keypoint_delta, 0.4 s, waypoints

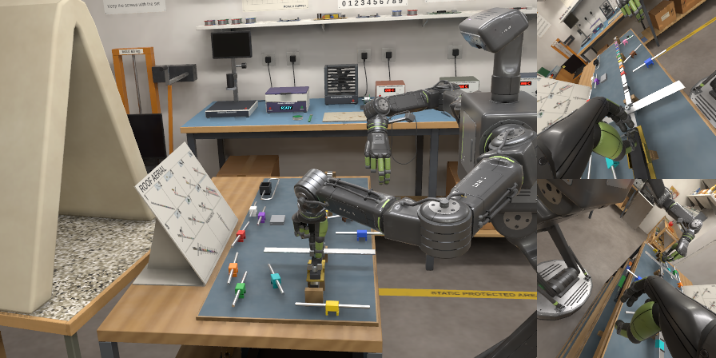R 324 559 1657, 1 100 0, -14 0 -99, 32, tips 15 23 124, 24 71 125, 7 71 126, -10 40 66, -21 39 59. L 86 590 1229, 0 100 0, 3 0 -100, 17, tips 15 -29 125, 24 -60 125, 6 -61 125, -10 -42 57, -22 -41 52. Base. Camera 683, -2 31 95, 100 5 0

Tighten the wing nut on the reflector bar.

R500500500500500504499500495t500500500i500500500m500500500r500500500l500500500 L500475503509500495489500501t500500500i500496500m501496500r500501507l501501505 B500500500
